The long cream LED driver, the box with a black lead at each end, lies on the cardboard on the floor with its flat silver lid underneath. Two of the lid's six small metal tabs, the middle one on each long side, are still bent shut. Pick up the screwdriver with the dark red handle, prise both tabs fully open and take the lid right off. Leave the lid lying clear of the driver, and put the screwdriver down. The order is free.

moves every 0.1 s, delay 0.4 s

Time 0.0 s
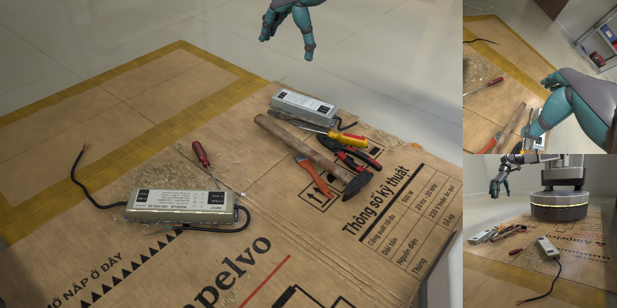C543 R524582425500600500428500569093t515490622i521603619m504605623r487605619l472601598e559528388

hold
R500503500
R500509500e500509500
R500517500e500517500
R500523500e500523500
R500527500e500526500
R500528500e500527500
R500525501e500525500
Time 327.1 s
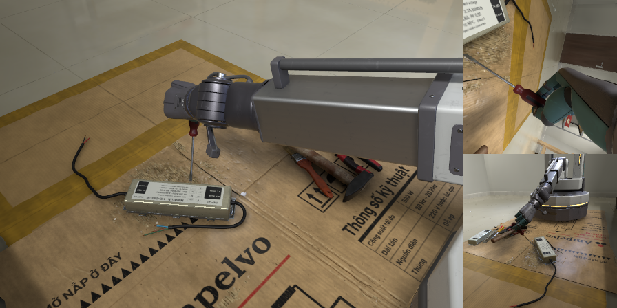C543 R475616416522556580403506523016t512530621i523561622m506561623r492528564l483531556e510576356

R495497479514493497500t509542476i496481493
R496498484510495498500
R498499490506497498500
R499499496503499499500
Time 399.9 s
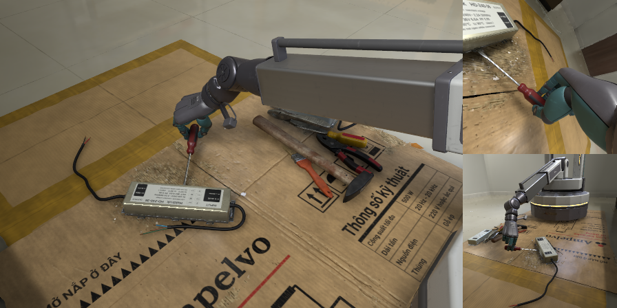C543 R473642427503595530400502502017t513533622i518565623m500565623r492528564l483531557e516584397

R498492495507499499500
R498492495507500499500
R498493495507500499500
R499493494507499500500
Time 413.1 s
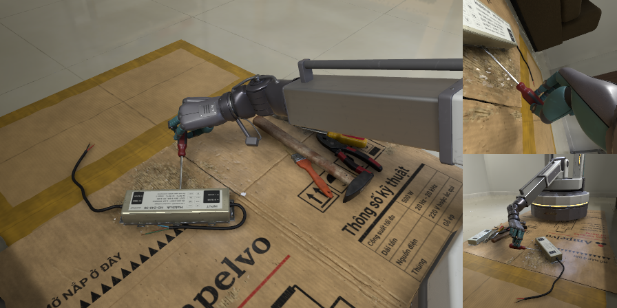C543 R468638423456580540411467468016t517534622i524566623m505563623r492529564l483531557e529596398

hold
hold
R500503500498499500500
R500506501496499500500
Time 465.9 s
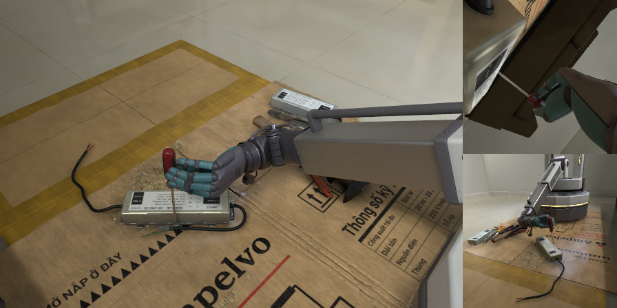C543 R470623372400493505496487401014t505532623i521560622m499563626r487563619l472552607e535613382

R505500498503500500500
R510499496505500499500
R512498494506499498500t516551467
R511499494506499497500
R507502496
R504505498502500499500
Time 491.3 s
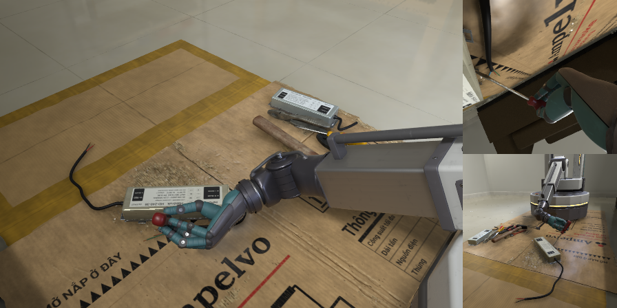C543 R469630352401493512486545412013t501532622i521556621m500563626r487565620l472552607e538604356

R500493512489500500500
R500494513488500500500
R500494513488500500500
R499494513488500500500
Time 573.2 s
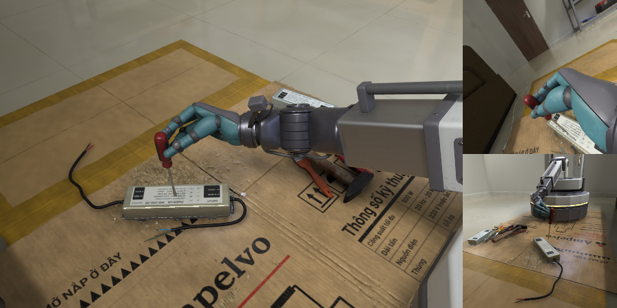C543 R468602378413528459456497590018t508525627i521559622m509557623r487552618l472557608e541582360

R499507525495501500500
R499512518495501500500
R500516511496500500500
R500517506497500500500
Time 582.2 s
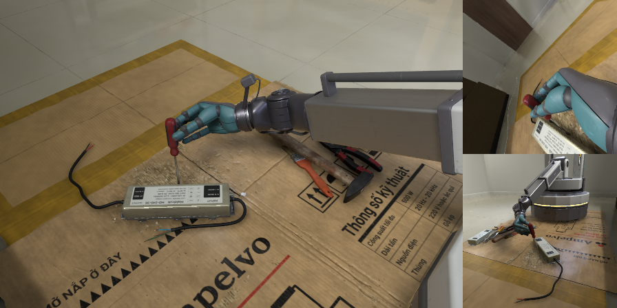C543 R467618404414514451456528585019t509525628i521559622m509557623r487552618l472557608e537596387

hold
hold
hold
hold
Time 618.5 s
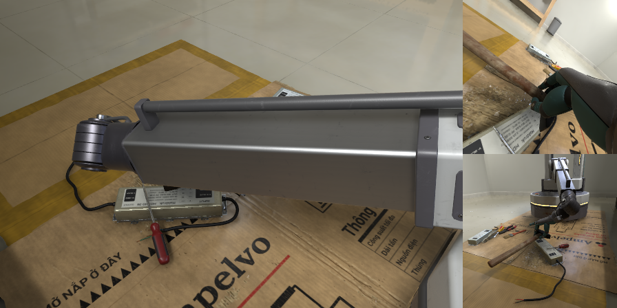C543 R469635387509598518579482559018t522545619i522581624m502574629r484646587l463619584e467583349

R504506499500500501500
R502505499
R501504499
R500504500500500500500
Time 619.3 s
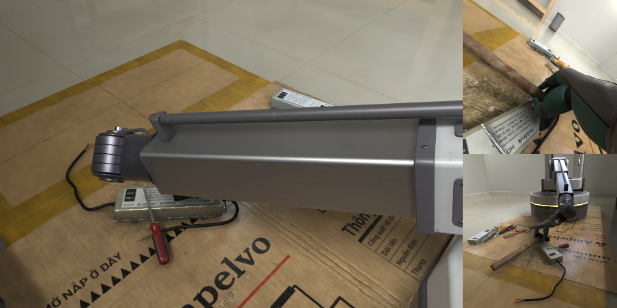C543 R473641386506598517579485560018t522545619i522581624m502574629r484646587l463619584e472588349

hold
hold
Rm501485498
Rm501486498
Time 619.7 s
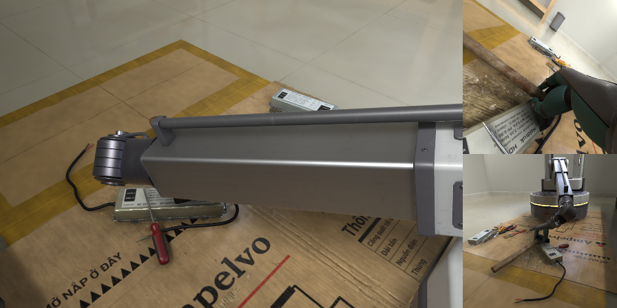C543 R473643386506598517579485560018t522545619i522581624m502574629r484646587l463619584e471590349

hold
hold
Rt500521486i500498500m500502500
Rt496485502i499503500m501509499
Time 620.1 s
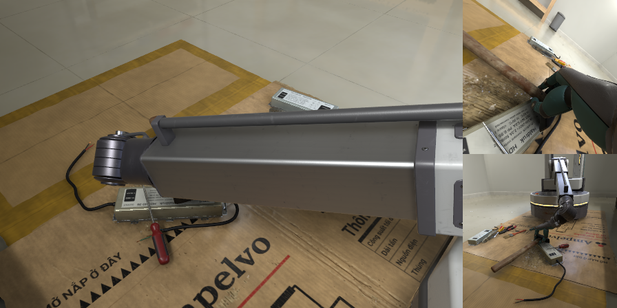C543 R472643386506598517579485560018t522545619i522581624m502574630r484646587l463619584e471590349

Rt496475504i499507499m503509499
R500500499i498505499m505509498
R500502499m502509498
R500502500t499491500i500499500m499508497
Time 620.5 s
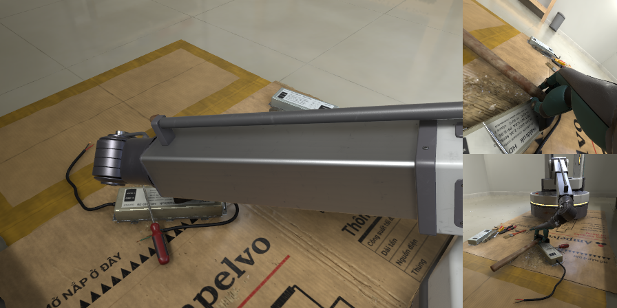C543 R473643386506598517579485560020t522548616i522585623m502580630r484646587l463619584e471590349

Rt499491500m498502498
Rt499491501m498498499
Rt499492501i501499500
hold
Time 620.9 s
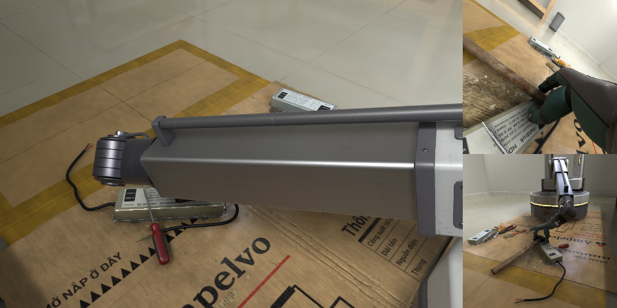C543 R473643386506598517579485560051t518524622i520589623m505590627r484646587l463619584e471590349

hold
hold
Ri500499500
Rt499494501
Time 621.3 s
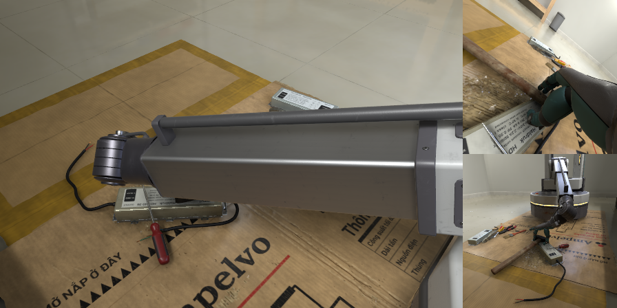C543 R473643386506598517579485560054t518519622i521587623m503589626r484646587l463619584e471590349

hold
Ri500499501
R500500499
R500492498i500501500
R501483497t500496500
R501474497t500498500i500502500m500501499
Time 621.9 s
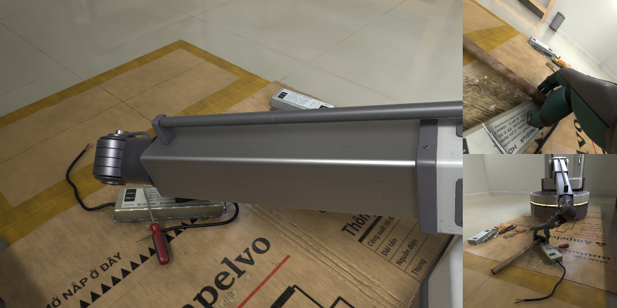C543 R473643386506598517579485560054t518518622i521585623m503588626r484646587l463619584e472591349

R501471497i500503500m501501498
R502473497i500503500m501502498
R500474495499501502500i500503500m501501498
R497476489499503505500
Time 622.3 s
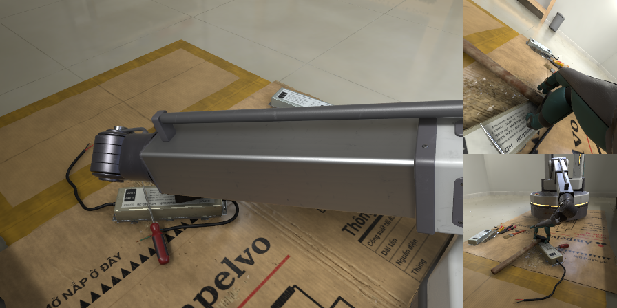C543 R473637385506598517579485560060t517513622i521586623m503588626r484646587l463619584e472584348

R493479481498506508500m500500499
R490486475498508512500
R488493472498509515500
R487496471497509515500
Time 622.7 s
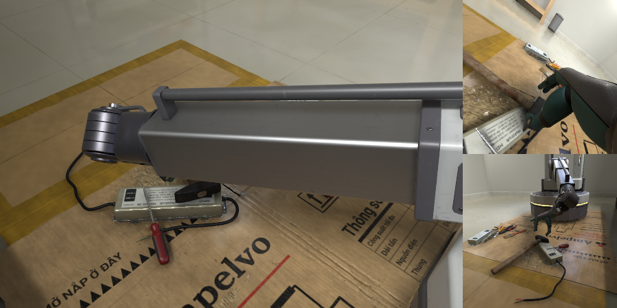C543 R472626382503599516580488558063t517512622i521589623m504590624r484646587l463619584e473574346

R487497470497510515500
R488500470497510515500
R492506473497508514500
R498515479498506510500
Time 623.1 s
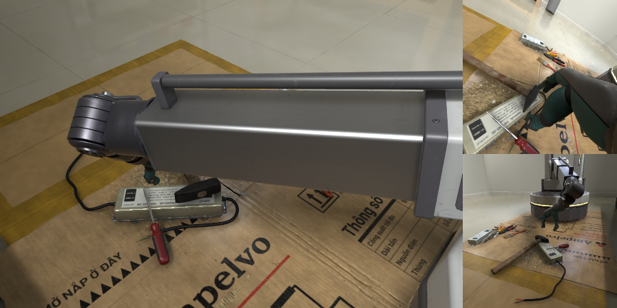C543 R467622371486598514587505548063t517512622i521590623m504590623r484646587l463619584e474566339

R503522486499503506500
R506525492
R507524496
R507521497
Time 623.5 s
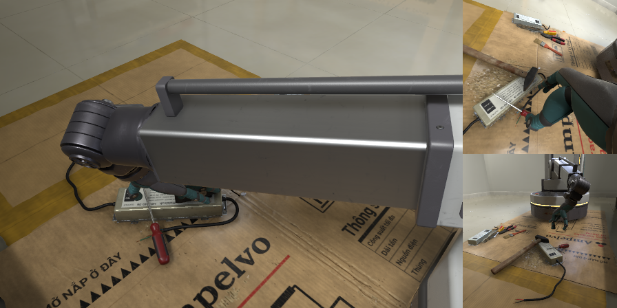C543 R463624360470594514590523537063t517512623i521590623m504590623r484646587l463619584e477566332

R505515498
hold
hold
R500500500
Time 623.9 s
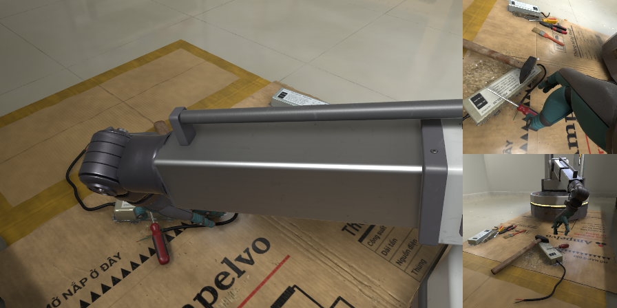C543 R465634358468594514590525536063t517512623i521590623m504590623r484646587l463619584e481574330

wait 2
Rt499493500i500497500m500495499r499492510l501498502
Rt500501500m500495500r500487515l505491509
Ri500496500m500496500r502487514l506494507
Rt501503500r502485513l502495505
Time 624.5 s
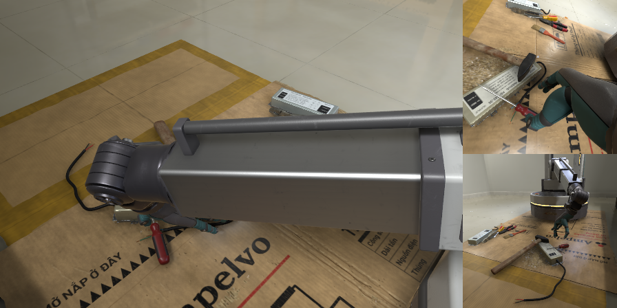C543 R466636357468594514590525536063t517512623i521590623m504590623r484646587l463619584e481576329

Rt501502500r501484512l500494505
Rt500502500r500483511l500492506
Rt500503500r501482509l501493506
Rt500504500r501482508l502493505
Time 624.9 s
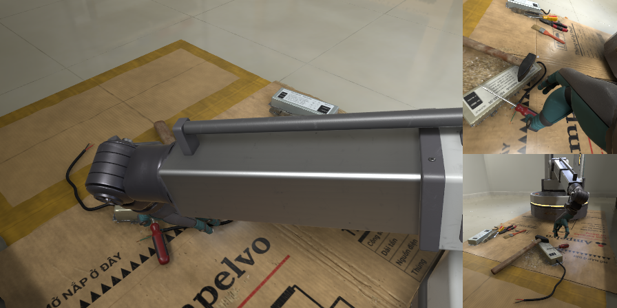C543 R466636357468594514590525536059t517512623i521586623m504585623r485631603l468612591e481576329

Rt501504499r501481506l502493504
Rr501483504l502491505
Rr501488502l502491504
Rr501491500l502493503
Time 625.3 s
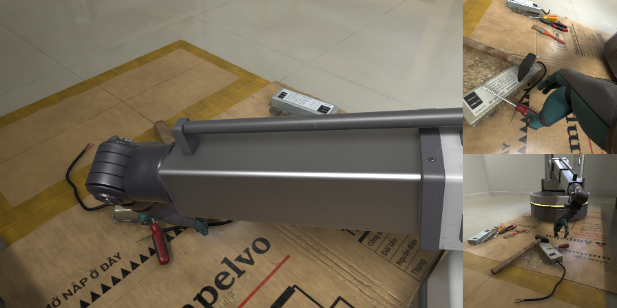C543 R466636357468594514590525536056t518515623i521585623m504585623r486609616l468603597e481576329

Rr500493500l502492503
Rt500499501r500494499l502494502
hold
hold
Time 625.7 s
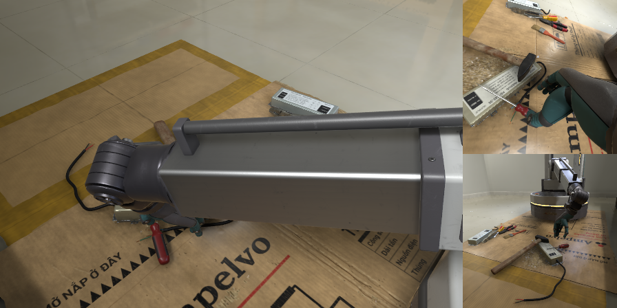C543 R466636357468594514590525536052t518518622i521585623m504585623r487591620l470593603e481576329

hold
Rl500499501
hold
Rl500500501
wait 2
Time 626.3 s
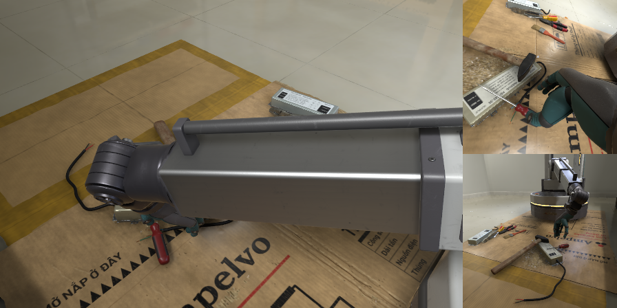C543 R466636357468594514590525536053t518517623i521585623m504585623r487585619l472587605e481576329

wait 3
Rt498497500
Rt498496500i500499500
Rt497492500i500502500m500503500r500503500l500503499
Rt498490500i500505500m500506500r500506500l500506498
Rt499489499i500508499m500510500r500509500l500507497
Rt500490499i500510498m500511499r500509500l500507497
Rt500489500i500510498m500511500r500511500l500507497
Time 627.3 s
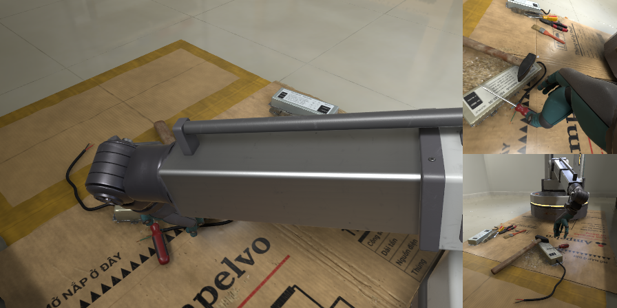C543 R466636357468594514590525536056t517514623i521585623m504585623r487585619l472586605e481576329

Rt500487500i500510497m500510500r500511500l500507497
Ri500507498m500507500l500506497
hold
Rt500504500i500495502m500495500r500494500l500496502
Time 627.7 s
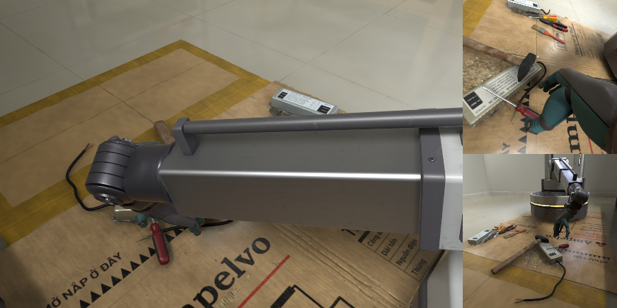C543 R466636357468594514590525536079t515502622i521595622m504596623r487595619l472595602e481576329

Rt500509500i500491503m500491500r500490500l500492504
Rt500512500i500489503m500488500r500488500l500492504
Rt499511500i500490502m500488500r500489500l500493503
Rt499510500i500490501m500489500r500490500l500493503
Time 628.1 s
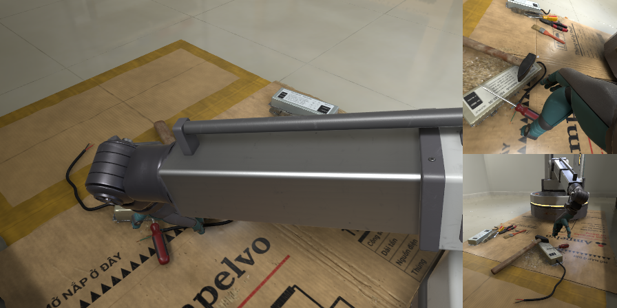C543 R466636357468594514590525536093t515491622i521603619m504604623r487605619l472601599e481576329

Rt500510500i500489501m500489500r500489500l500491503
Rt500509500i500494500m500495500r500491500l500491503
Rt500507500i500495500m500495500r500496500l500497501
Rt500502500i500501500m500499500r500497500l501497501
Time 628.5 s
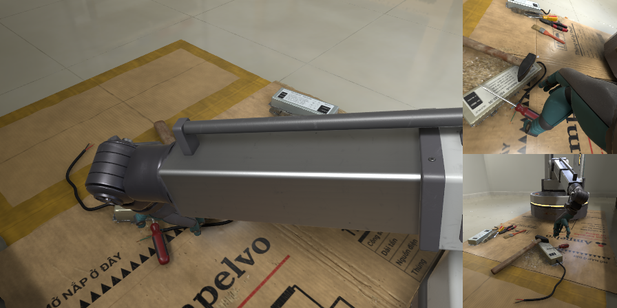C543 R466636357468594514590525536072t515504622i521590623m504590623r487590620l472591603e481576329

Rt501506499i499494500m500495499
Rt500496500i500498500m500499500l500499500
Rt500499500i500498500m500498500l500499500
Rt500501500i500499500
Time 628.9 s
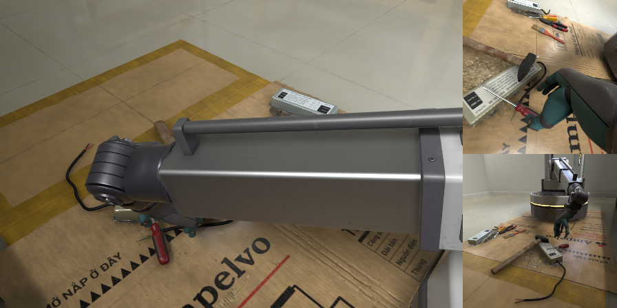C543 R466636357468594514590525536053t515514622i521581623m504582623r487581620l472583606e481576329

Rt501520496i500490499m500495499
Rt500501500i500501500m500499500l500502500
Rt499497500i500503500l500499500
Rl500499500
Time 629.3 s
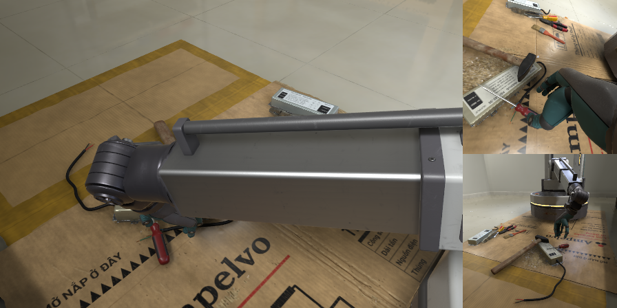C543 R466636357468594514590525536051t515513622i521579623m504580623r487580620l472581606e481576329

Rm500501500l500499500
Rt500499500m500501500l500499500
R497504499500500498500
R491510497501499496500
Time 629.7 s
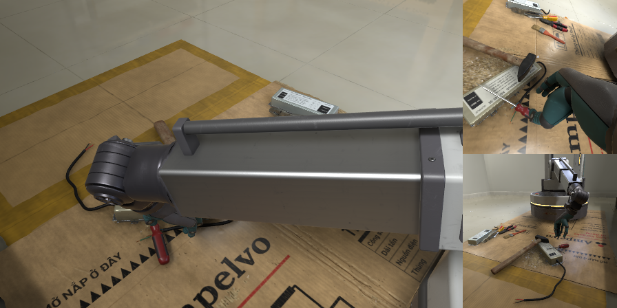C543 R466636357468594514590525536045t515518622i521578623m504578623r487580620l472581606e481576329

R487514497502498495500
R487515499502499495500
R491514500501499496500
R494513501
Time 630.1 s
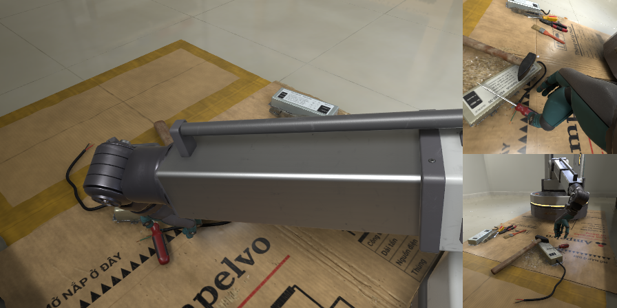C543 R465638357470594514590523537048t515516622i521579623m504579623r487580620l472579606e478578329

R497512501
R497511501
R497510502
R497510502
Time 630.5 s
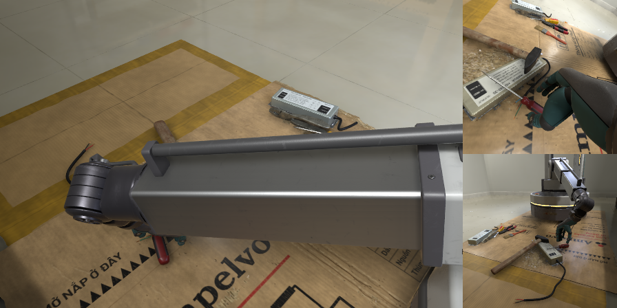C543 R461644357476596516591517539048t515516622i521579623m504579623r487580620l473579606e472584328

R498508502
hold
R500501500
hold
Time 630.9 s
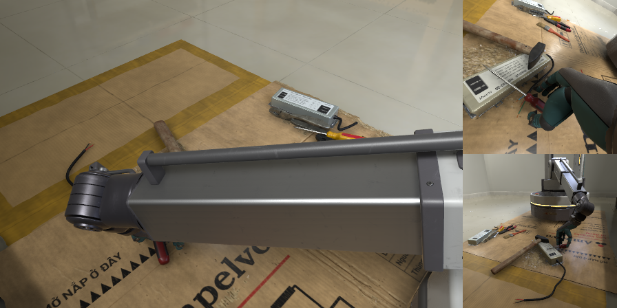C543 R459648357475596516591517539048t515516622i521579623m504579623r487580620l473579606e470588329

hold
hold
hold
hold
hold
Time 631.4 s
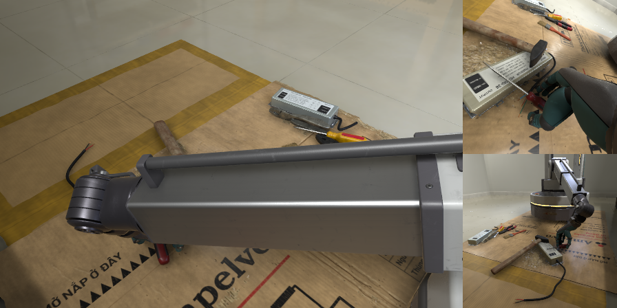C543 R459649357475596516591517539048t515516622i521579623m504579623r487580620l473579606e470589329

hold
Rt500503500i500497500m500497500r500496500l500489501
Rt500505500i500495500m500495500r500495500l500487501
Ri500495500r500495500l500488501
Rt500504500i500495500m500495500r500494500l500493500
Rt500503500i500495500m500495500r500494500l500495500
Rt500503500i500495500r500494500l500496500
Rt500504500i500495500m500496500r500494500l500496500
Rt500504500i500495500m500496500r500494500
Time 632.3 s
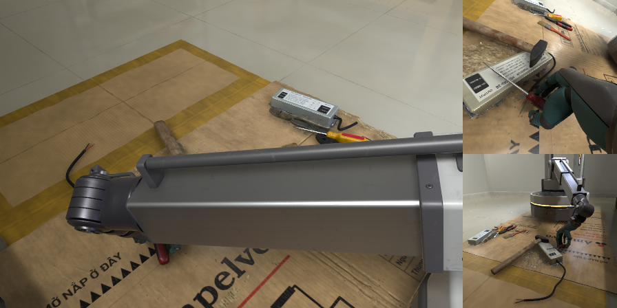C543 R459649357475596516591517539038t515521622i521574623m504574623r487574620l472566608e470589329

Rt500504500i500494500m500496500r500494500l500496500
Rt500505500i500494499m500496500r500494500
Rt500505500i500494499m500496500r500494500l500497500
Rt500505500m500496500r500494500l500496500
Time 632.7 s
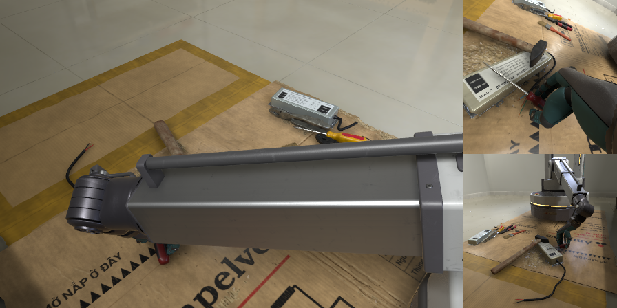C543 R459649357475596516591517539029t515525622i521567623m504568623r487566620l472561608e470589329

Rt500499500i500503500m500495500r500499499l500496499
Rm500495500
Rt500509498i499500500m500499500r501498499l500502500
Rt503528490i499488497m500495497r501497499l500506501
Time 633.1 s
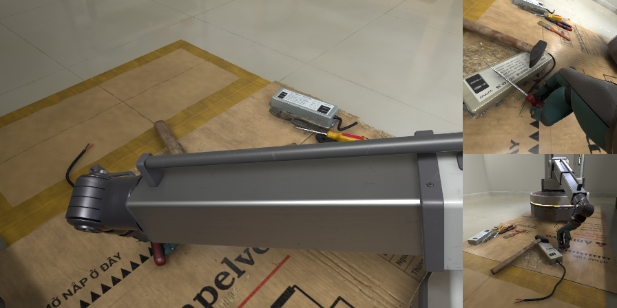C543 R459649357475596516591517539020t515528622i521562622m504564623r487560620l472557608e470589329

Rt505542479i499479494m500491495r501496499
Rt506543474i500476491m501485492r501493497
Rt505540476r501492497
Rt505540476i501473490m501482492l501499500
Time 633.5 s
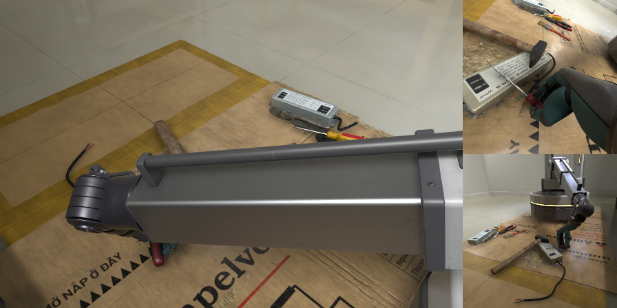C543 R459649357475596516591517539018t516530622i520562622m504563623r488560619l472557607e470589329

Ri504473490m501483493r500494498
Rt503539476
hold
R499501500
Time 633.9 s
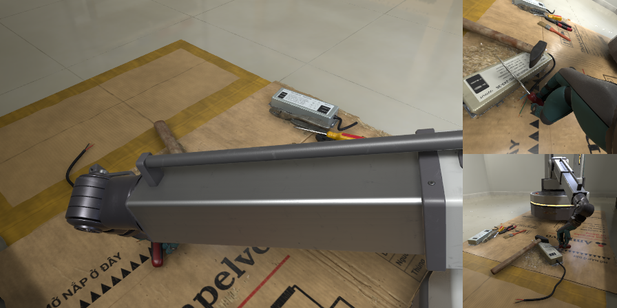C543 R459649357475596516591517539014t517534621i517562622m503562622r488558619l472560608e470589329

R500497499
R500493498
R500489497
R500486497
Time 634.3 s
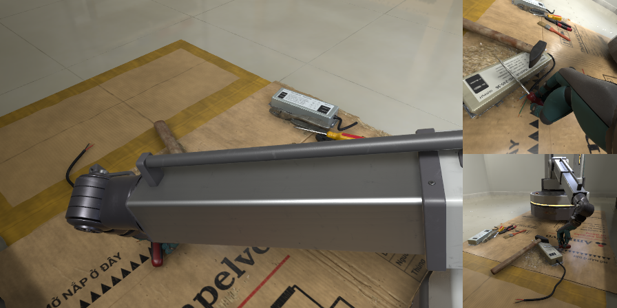C543 R459649357475596516591517539013t518534621i521562623m504562623r487558619l473559608e470589329

R500487497t501539477
R500489497
R500490497
R500492498
